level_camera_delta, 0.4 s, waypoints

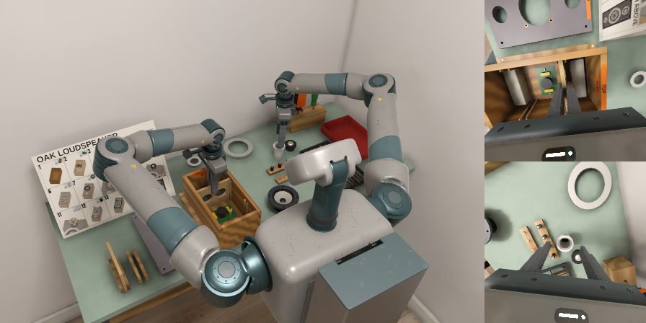R 177 1082 1323, 0 100 0, -1 0 100, 75. L -82 1091 1040, 0 100 0, -51 0 86, 8. Base. Camera 1990, 1 68 74, 100 -2 0

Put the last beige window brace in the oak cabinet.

R499500500500500500500 L500501500499499500516
